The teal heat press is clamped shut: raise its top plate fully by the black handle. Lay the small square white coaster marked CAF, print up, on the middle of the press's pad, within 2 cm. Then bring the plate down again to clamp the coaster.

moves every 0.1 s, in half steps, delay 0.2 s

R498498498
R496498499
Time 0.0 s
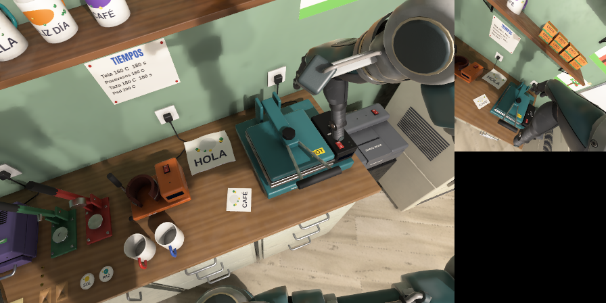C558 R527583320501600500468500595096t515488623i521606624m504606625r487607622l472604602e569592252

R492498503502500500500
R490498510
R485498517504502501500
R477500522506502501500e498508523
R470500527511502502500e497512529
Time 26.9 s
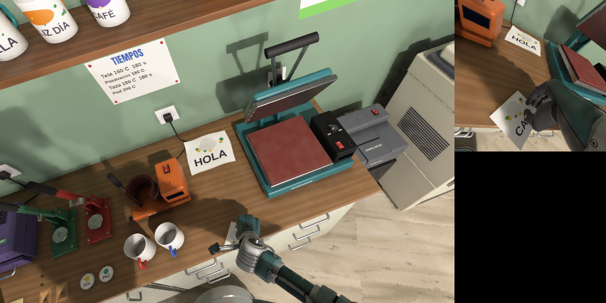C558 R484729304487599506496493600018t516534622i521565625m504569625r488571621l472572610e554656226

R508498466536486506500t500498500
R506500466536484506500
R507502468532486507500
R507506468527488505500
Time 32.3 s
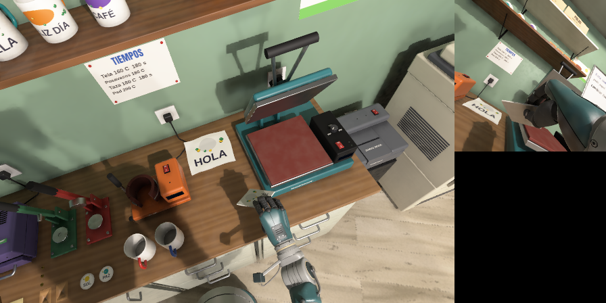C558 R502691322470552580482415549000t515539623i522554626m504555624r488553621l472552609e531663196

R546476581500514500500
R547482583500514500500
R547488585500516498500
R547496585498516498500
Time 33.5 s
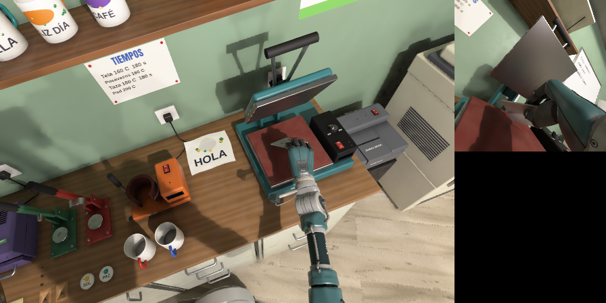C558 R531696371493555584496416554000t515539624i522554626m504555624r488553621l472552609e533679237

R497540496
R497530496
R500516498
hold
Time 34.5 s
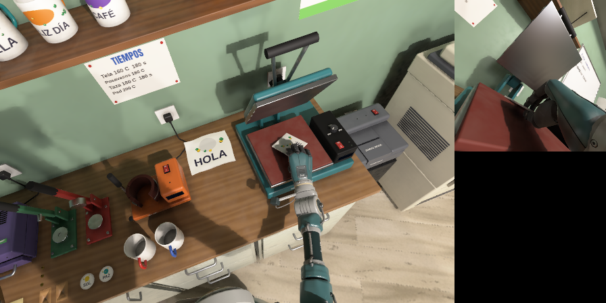C558 R531706372493554584496416554002t515538624i522554626m504555624r488553621l472552609e529682240

R492508503
R494510501
R496510501
R498512498
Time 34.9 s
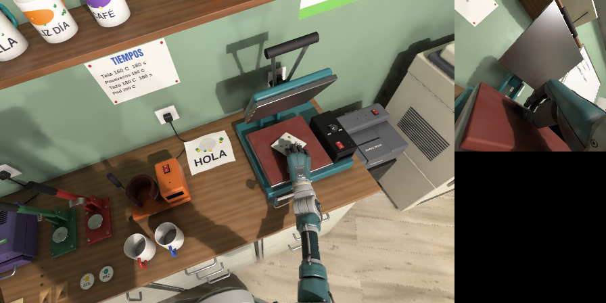C558 R530707373494554584496416554002t515537624i522554626m504555624r488553621l472552609e527682241

R498498498500500500500
R498498500498500500500m500498499r500499499
hold
hold
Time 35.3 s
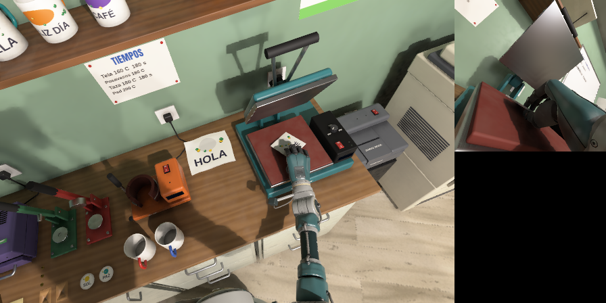C558 R530708373494553585496415553002t515538624i522555626m504556625r488553621l472552609e527683241

hold
hold
R500496498t500508498i499493498r501500500
Rt500503499i500497499m500499500r501500500
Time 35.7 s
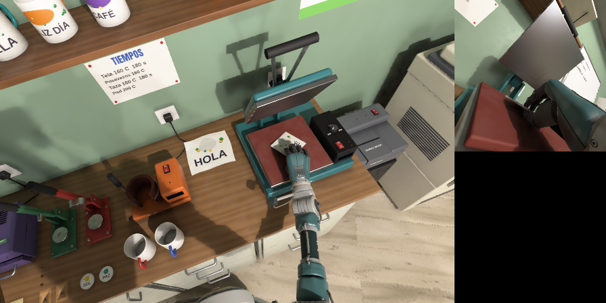C558 R530708373494553584496415553003t515537624i522555626m504556624r487554620l472552609e527682241

R498494498t500499500i500501500m500501500r499500500
R498494498498500498500r499501500l500501500
R499492496t500499500i500502500m500502500r499502500l500503500
R499492492t500498500i500503500m500503500r500503500l500504500
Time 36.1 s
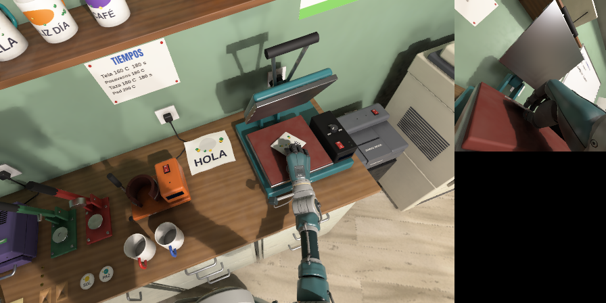C558 R530707373494554584496416554005t515536624i522555626m504556624r487554620l472552609e528682240

R500492488t500496500i500505500m500505500r500505500l500506500
R499494482t500496500i500506500r500506501l500508500
R500496476m500503501l500508500
R501496471
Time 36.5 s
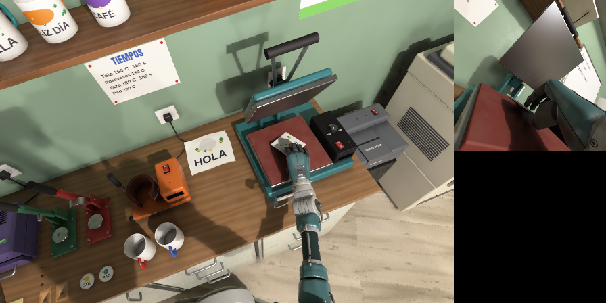C558 R530706371494555584495416554012t515533624i522559626m504560624r487558621l472557609e528682238

R502494465r500501500
R501490457i499500499
R503478447t500501500
R504460440
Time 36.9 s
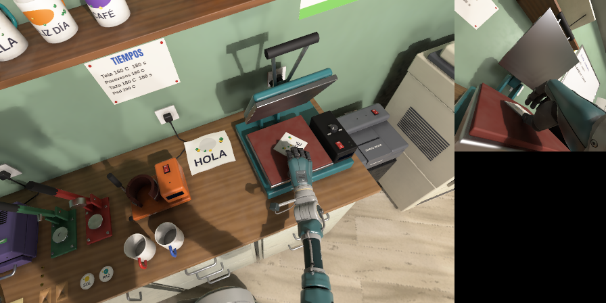C558 R531705365494555584496416554016t515531624i522563626m504562625r487562621l472564609e529681231

R504434439
R503418447
R501440467
hold
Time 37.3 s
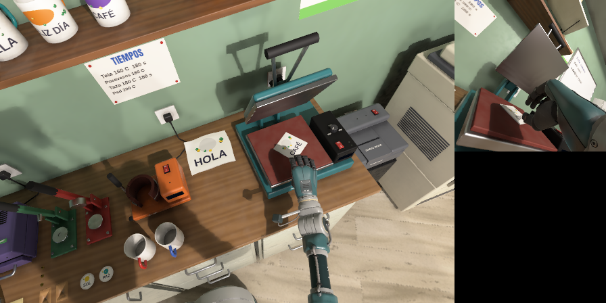C558 R532695353494555584496416554015t515532624i521562625m504562625r487562621l472564609e533675217

hold
hold
hold
hold
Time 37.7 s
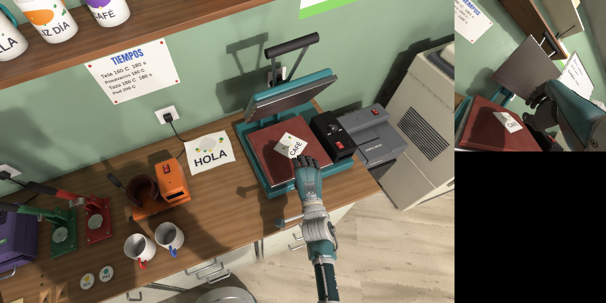C558 R532690350494555584496416554015t515532624i521562625m504562625r487562621l472564609e534674216

R508474501496498499500t500494500i500506500m500506500r500506500l500506500
R519444505494496499500t500488500i500511500m500511500r501511500l500512501
R522418510489494498500t500484500i500515500m500515500r501512500l499515501
R517406515487494498500m500511500r500512500l501511500
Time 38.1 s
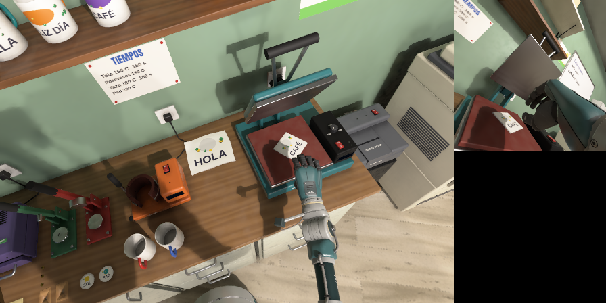C558 R533686350493556583495417556021t515529624i521565625m504565625r487565621l472567609e539669216

R510394521487492496500
R504390526487492496500
R499388531487492496500l500501500
R495394531487494498500
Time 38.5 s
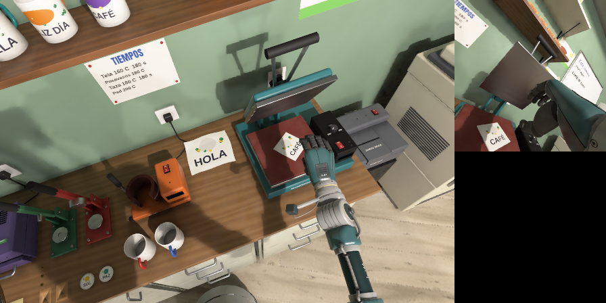C558 R537667353490564577490423563048t515515624i521578625m504578625r487579621l473581609e558648221

R492416526489494498500
R491440520493496497500e521444529
R494454513496498499500e506486521
R496454511496496499500e503496518
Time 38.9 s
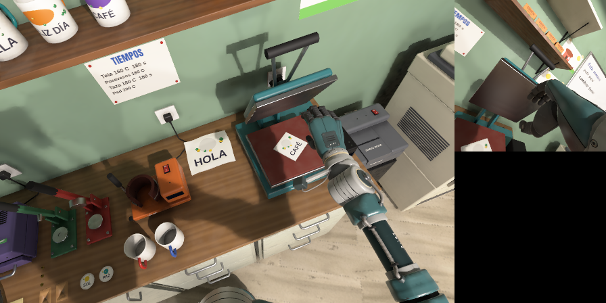C558 R537648359488571570486429569049t515515624i521578625m504579625r487579621l472582609e568627230

R496450513494496499500e506486521
R493426519489494498500e508480535
R488404526487492498500e507484554
R485394531486492498500e502498573
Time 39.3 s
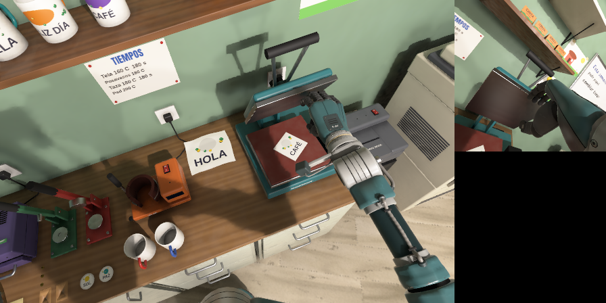C558 R537637362487574566484433572049t515515624i521578625m504579625r487579621l472582609e569625235

R485394531486492498500e497498590
R484394535485490496500e494482598
R481400544483490497500e491458603
R474410559483490497500e487424604
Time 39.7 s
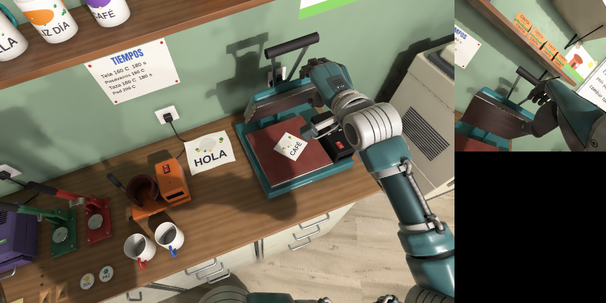C558 R535616369484581557478441578049t515515624i521578625m504579625r487579621l472582609e569623253

R470430572487492496500
R467476579491496497500
R468518576
R478548559
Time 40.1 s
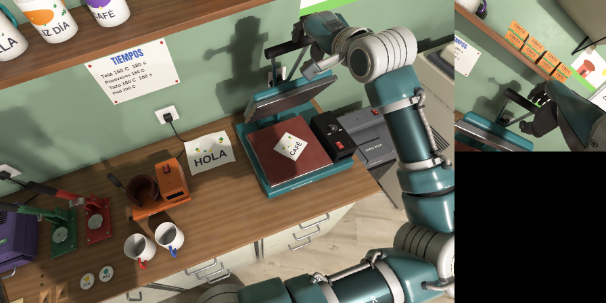C558 R529599382483587546471451582049t515515624i521579625m504579625r487579621l472582609e566607273

R486558539
R490554524
R491538516
R493518505
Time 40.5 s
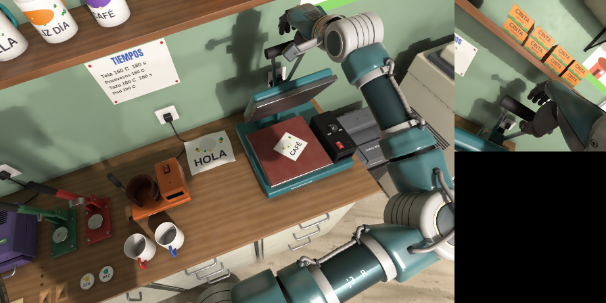C558 R525609395483588545471452583049t515515624i521579625m504579625r487579621l472582609e563604278

R496506499
hold
hold
hold
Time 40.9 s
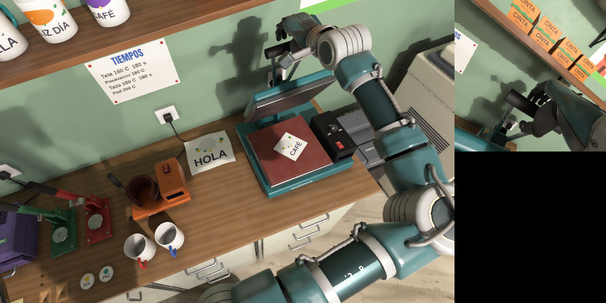C558 R524613397483587546471451582049t515515624i521579625m504579625r487579621l472582609e563604278

hold
R499496494
hold
R497496494
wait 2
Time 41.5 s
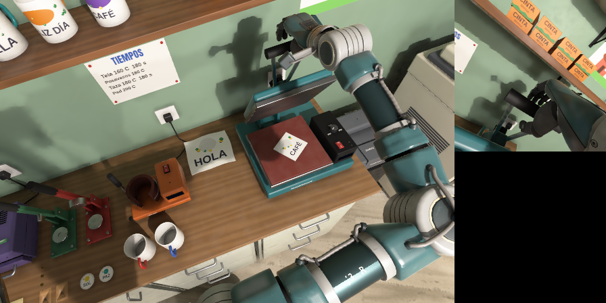C558 R525613396483587546471451582049t515515624i521579625m504579625r487579621l472582609e563604278

Rt500501500m500499500
Rt500505500i500495500m500495500r500495500l500496500
hold
Rt500505500m500495500r500495500l500496500
Rt500504500i500496500m500495500r500495500l500496500
Rt500504500i500496500m500495500r500495500l500495500
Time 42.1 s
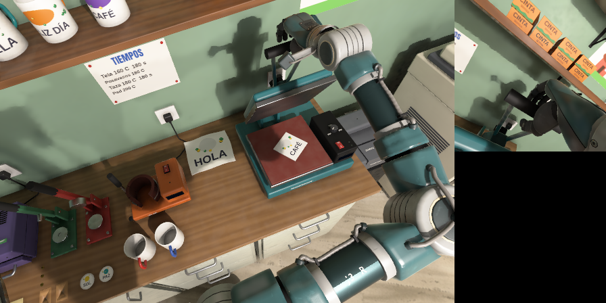C558 R525613396483587546471451582039t515519624i521574625m504574625r487575621l472578609e563604278

Rt500504500i500496500m500495500r500495500l500496500
Rt500504500i500496500m500495500r500495500l500495500
Rt500504500i500496500m500495500r500496500l500495500
Rt500505500i500496500m500495500r500495500l500495500
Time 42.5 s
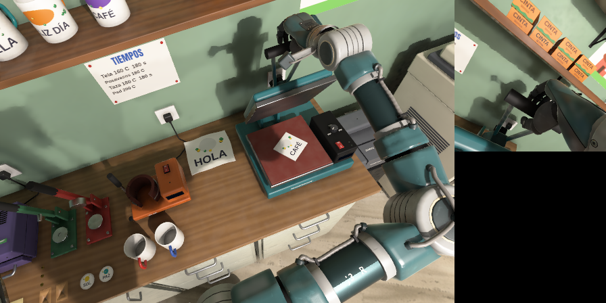C558 R525613396483587546471451582029t515524625i521569625m504567625r487568621l472572609e563604278

Rt500505500i500496500m500495500r500496500l500495500
Rt500505500i500496501m500495500r500495500l500495500
Rt500499500i500496501m500495500r500495500l500494500
Rt500499500i500495500m500495500r500495500l500494500
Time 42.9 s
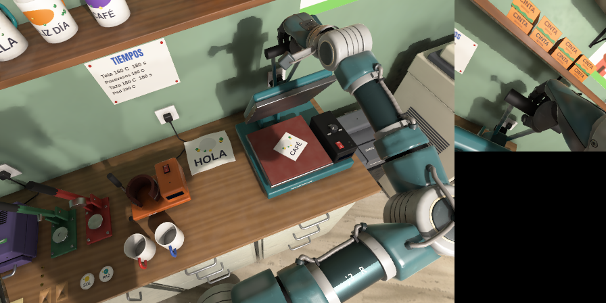C558 R525613396483587546471451582019t515528625i521564625m504561625r487563621l472565609e563604278

Ri500493500m500495500r500495500l500494500
Ri500493500m500494500r500495500l501494500
Ri500493500m500494500r500495500l501494500
Rt500504499m500499499r500494500l500494500
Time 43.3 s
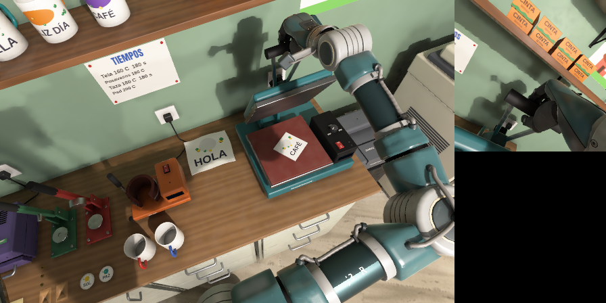C558 R525613396483587546471451582014t515526625i521557626m504554626r487556621l472558609e563604278

Rt501511498i500496498m500500499r500494500l500498500
Rt501519495i500493496m500498498l501497499
Rt502525492i499491495m500496498l501497499
hold
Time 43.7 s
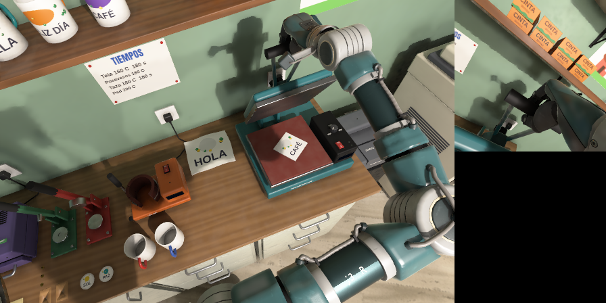C558 R525613396484587546471451582006t515530624i521550624m504552624r487550622l472556610e563604278

Ri500496498
Rt501518494l501495498
hold
hold
R500496488502502502500l501496499
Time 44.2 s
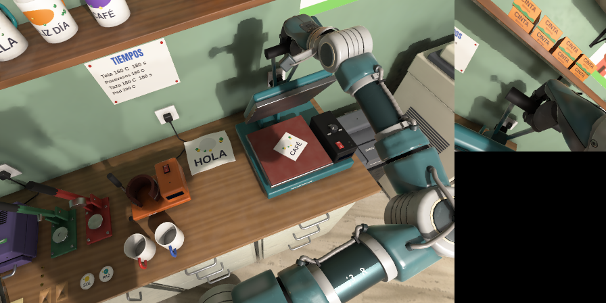C558 R525614396483587546470451582000t516534623i521548622m504549623r487549622l472556610e563604278

R505502473507502503500
R511510458509502505500i499495498
R517518444513502504500t502514495i499493497l502493498
R518524438515502506500e518566436
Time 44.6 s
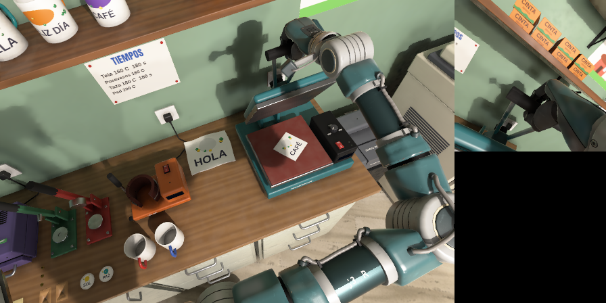C558 R526615392482585549471447580000t515536622i521550623m504549623r487549622l472558610e566608273

R521530434515502508500
R522538429515502508500
R524548425517502507500
R525556423520502509500
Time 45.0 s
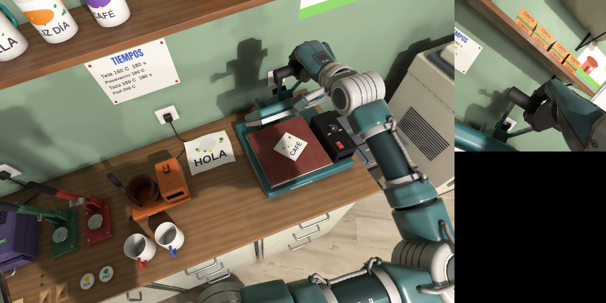C558 R530622380479578559474437573000t516536622i521549623m504549623r487549622l472557610e568624257

R525564421522502508500t501514496
R525572423522502508500
R526576427522500510500i500494498
R523580433522500510500i500495498
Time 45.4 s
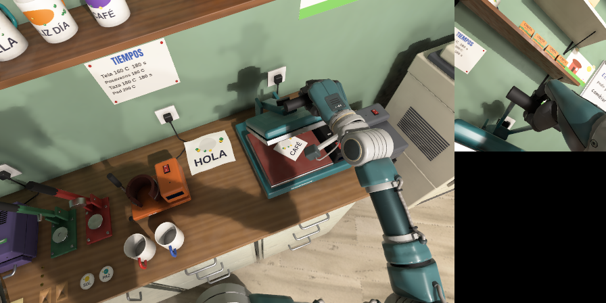C558 R535635365476566571478425562000t515535623i520548623m504549623r487549622l472557610e563645237

R520584438522500510500
R519588442522500508500e374618473
R515592447522500508500e376594487
R512590453520500509500e388572499
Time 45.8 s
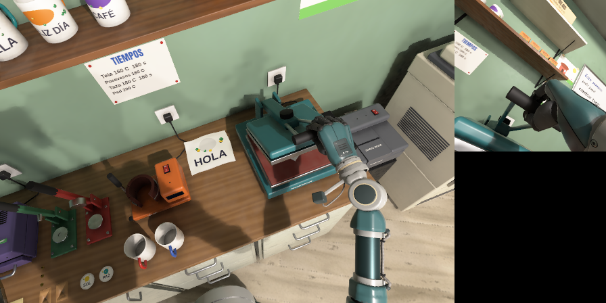C558 R540652352472551581483414548000t516536623i521548623m504549623r487549621l472556610e539673227

R510586462520500509500e408552510
R507578468518500509500
R504572473515500508500
R503562479513500506500
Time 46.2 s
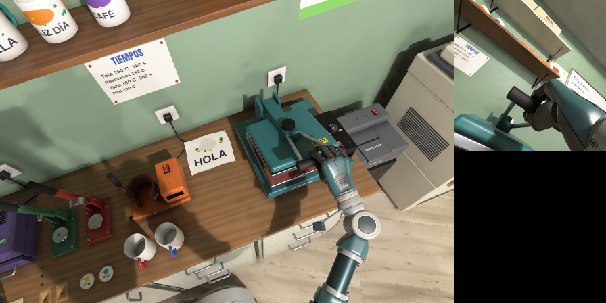C558 R543670345469535588488406533000t515536623i521548623m504549623r487549621l472556610e517686228

R501554484511502506500
R500544486509502505500l503494498
R500538488507500503500
R498528490505500503500t503513496
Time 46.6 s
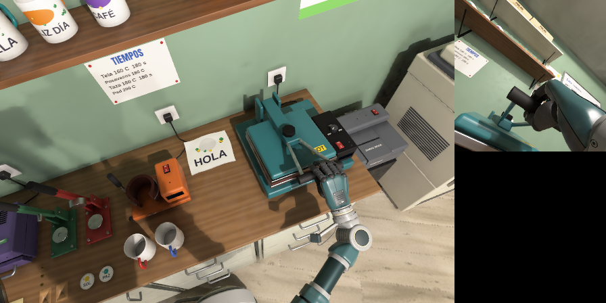C558 R543682342468525591491403524000t514536622i521548622m504549623r487549621l471556610e509689233

R499520492503500504500t504515495i499494498m500498499l503495498
R497520492t503512496i499491497r500498500
Rt503515495i499491497l502496499
Ri499489496m500498500r501497499
